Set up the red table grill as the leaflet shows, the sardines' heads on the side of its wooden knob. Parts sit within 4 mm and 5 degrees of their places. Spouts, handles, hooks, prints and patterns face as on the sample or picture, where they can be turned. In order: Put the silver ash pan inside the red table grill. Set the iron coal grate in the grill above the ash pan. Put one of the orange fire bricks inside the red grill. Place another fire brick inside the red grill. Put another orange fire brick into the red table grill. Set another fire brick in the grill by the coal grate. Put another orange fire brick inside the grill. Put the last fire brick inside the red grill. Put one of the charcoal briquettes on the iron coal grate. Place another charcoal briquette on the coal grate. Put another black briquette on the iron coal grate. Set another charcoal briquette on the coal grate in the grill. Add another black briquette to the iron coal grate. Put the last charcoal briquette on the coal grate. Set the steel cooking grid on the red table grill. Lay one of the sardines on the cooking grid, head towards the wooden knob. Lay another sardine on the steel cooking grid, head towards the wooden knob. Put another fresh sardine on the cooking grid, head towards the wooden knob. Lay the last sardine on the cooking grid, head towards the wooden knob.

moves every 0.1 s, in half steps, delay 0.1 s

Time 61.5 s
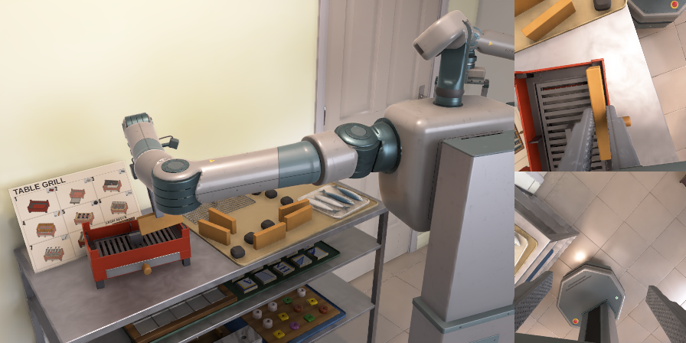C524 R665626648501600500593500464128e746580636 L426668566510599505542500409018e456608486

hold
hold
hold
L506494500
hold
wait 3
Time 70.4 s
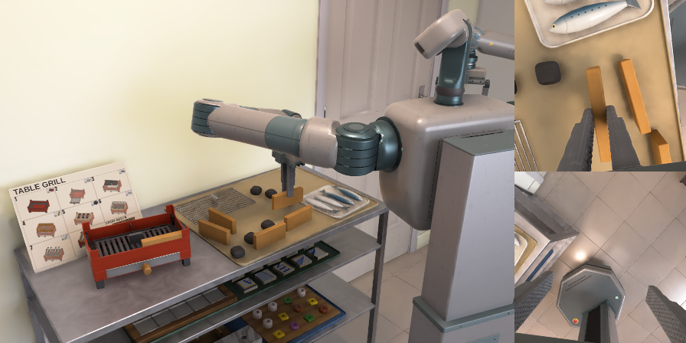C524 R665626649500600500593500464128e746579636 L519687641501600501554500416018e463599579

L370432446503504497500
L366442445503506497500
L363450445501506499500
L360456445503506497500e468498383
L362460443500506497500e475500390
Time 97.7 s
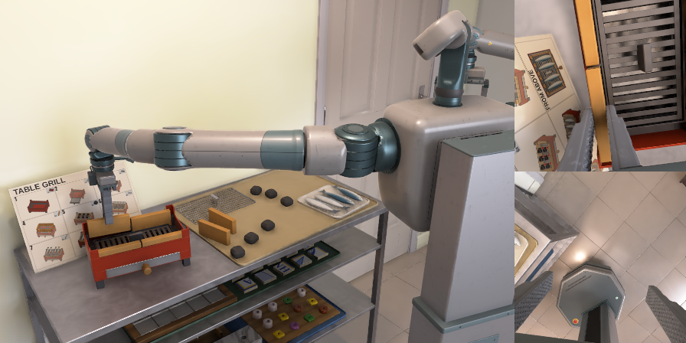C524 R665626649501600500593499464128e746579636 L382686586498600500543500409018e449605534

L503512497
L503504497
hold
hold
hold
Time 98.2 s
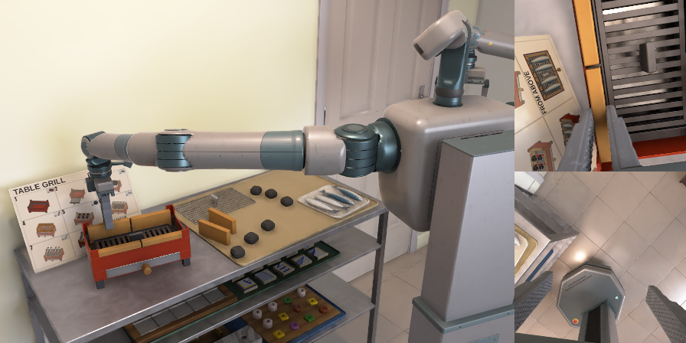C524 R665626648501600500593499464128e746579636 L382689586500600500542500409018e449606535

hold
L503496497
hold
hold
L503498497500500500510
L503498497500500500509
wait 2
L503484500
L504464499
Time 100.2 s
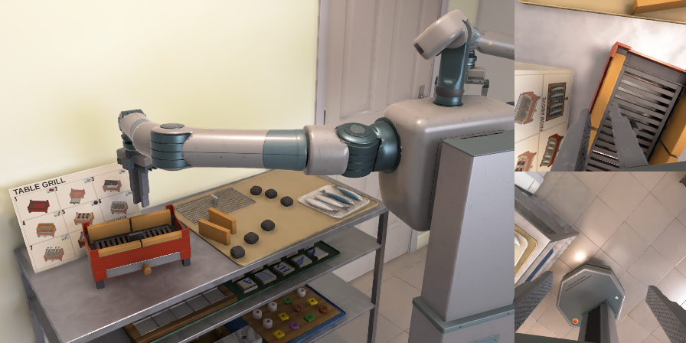C524 R665626648501600500593499464128e746579636 L412675600499600500588501453027e449599523

L600506544501430499500e500494517
L599506545500430500500e501488521
L599508545501432499500
L597508544501432499500
L597512544501432499500
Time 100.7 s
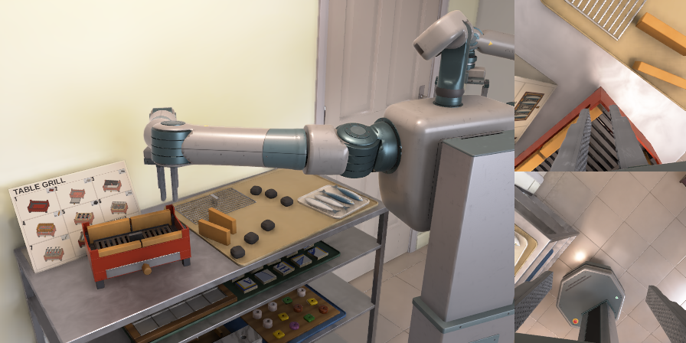C524 R665626648501600500593500464128e746579636 L431677609499600500600501497027e449598527

L597514544501430499500
L596516543500430500500
L596520543500430500500
L595528544501434499500
L597538544501436499500e507500564
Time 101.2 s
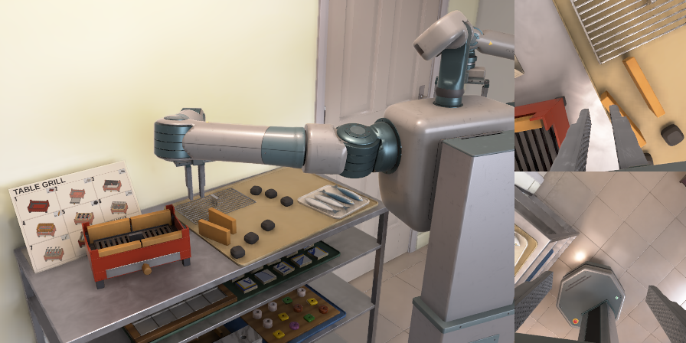C524 R665626649501600500593500464128e746579636 L453682620499600500586501551027e449598536

L589550538501448499500e508504565
L571560531500464500500e508512559
L544560518500480500500e507516544
L523548509
L510530501501498499500
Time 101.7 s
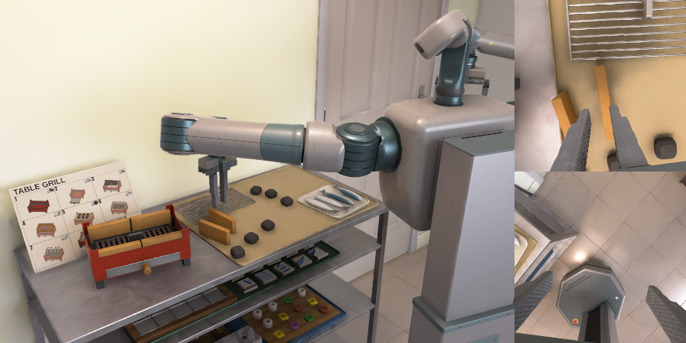C524 R665626649500600500593500464128e746579636 L466693626499600499571501571027e451600547

hold
hold
hold
hold
hold
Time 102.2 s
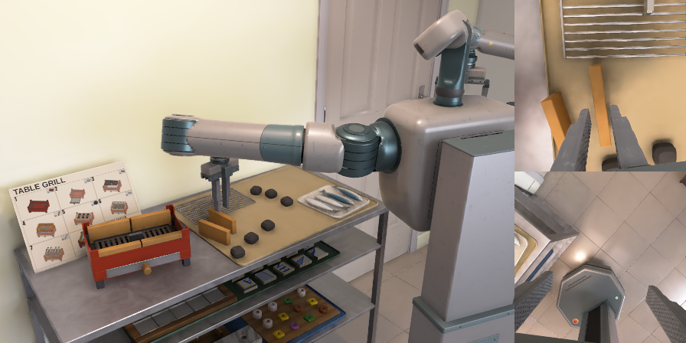C524 R665626649500600500593500464128e746579636 L467695627500600500571500571027e451601547

hold
L499498499
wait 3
L500520500
L503538500500502500500
L501548499
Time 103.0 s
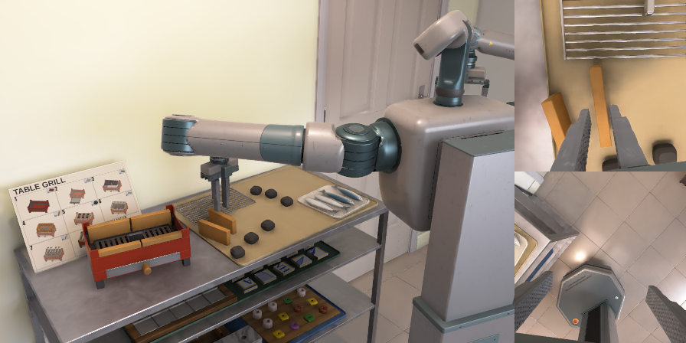C524 R665626648500600500593500464128e746579636 L467697627500600500571500571027e451602548

L501540499
L501524499
L501510499500500500474
hold
hold
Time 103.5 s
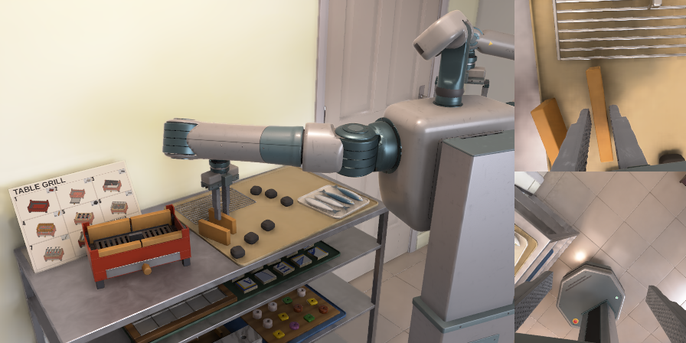C524 R665626649500600500593500464128e746579636 L467704627500600500571500570017e451604549

hold
L501496499
L501482499
L500460497
L494428492501504501500
L487402482503508500500
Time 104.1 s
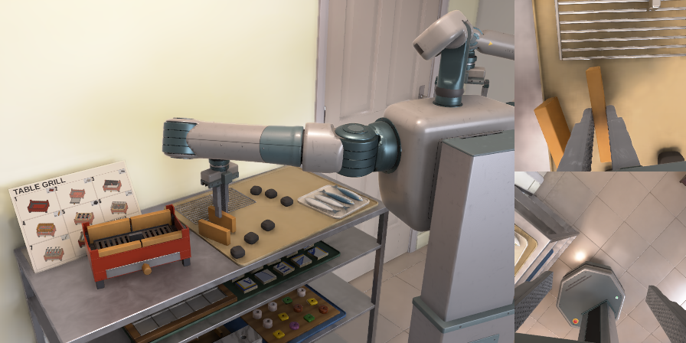C524 R665626649501600500593499464128e746579636 L466697626499600500572501570018e451602548

L472384463504514501500e492462441
L455382443504520504500
L438390423506524506500
L427402409504526504500
L418418401506526503500
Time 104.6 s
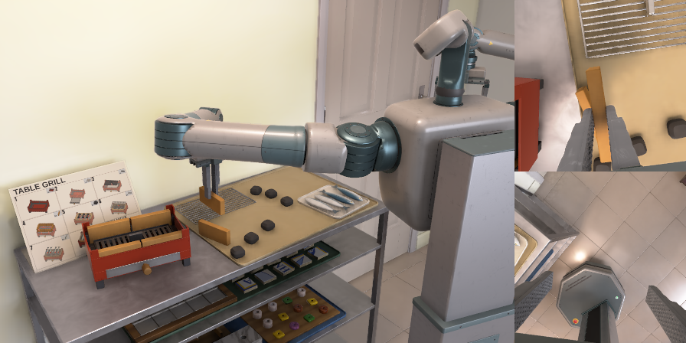C524 R665626648500600500593500464128e746579636 L456676615497600504581500559018e449597528

L414430397506526503500
L411440394504524504500
L414450397504522504500
L428474411503516503500
L445498431
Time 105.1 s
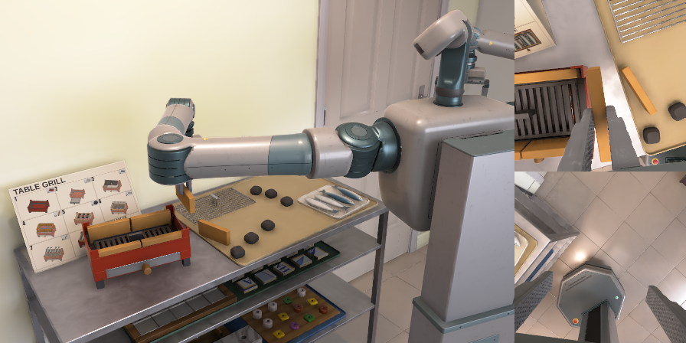C524 R665626648500600500593500464128e746579636 L438664593496600508590499544018e451602503

L468516456500504503500
L484522479
L497516494
hold
hold
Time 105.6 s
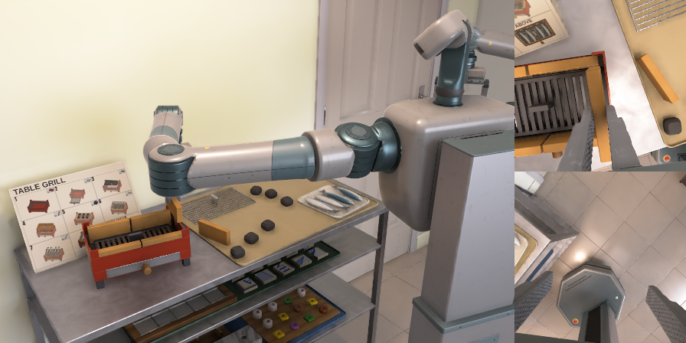C524 R665626649501600500593499464128e746579636 L433668588496600508590501543018e452604499

hold
hold
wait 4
L504512499
L506528500
L506546500
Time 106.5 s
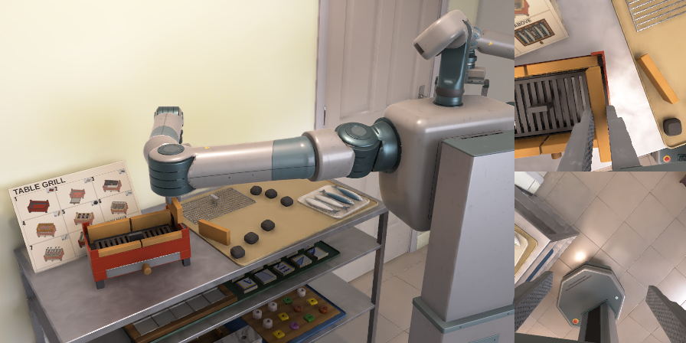C524 R665626648501600500593500464128e746579636 L434670588496600508590500543018e452604499

L503552500
L501546501
L500536503
L503520500
L506508494
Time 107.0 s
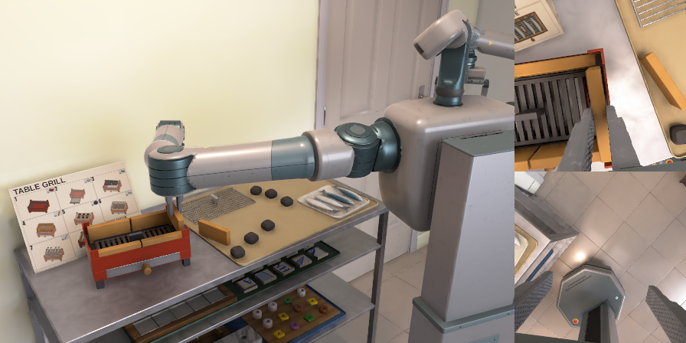C524 R665626649501600500593499464128e746579636 L434680589496600508590501543018e452605500

L508502494
L510504493
L510510499497502497500
L507516501492502494500
L504526504487500493500
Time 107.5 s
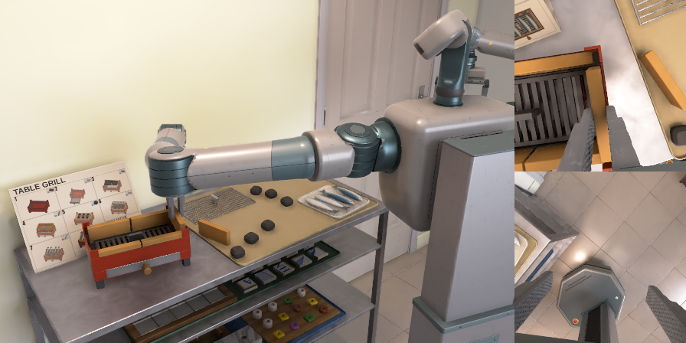C524 R665626648501600500593500464128e746579636 L435682589496600507591500542018e452605500

L501532504484500493500
L501530504
L501524501494500497500
hold
L501504499
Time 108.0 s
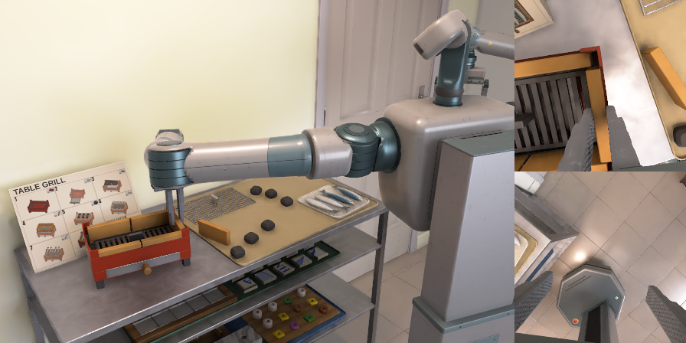C524 R665626649501600500593499464128e746579636 L434688590500600500591500542018e450604507

hold
hold
hold
L501500499500500500510
L501500499500500500509
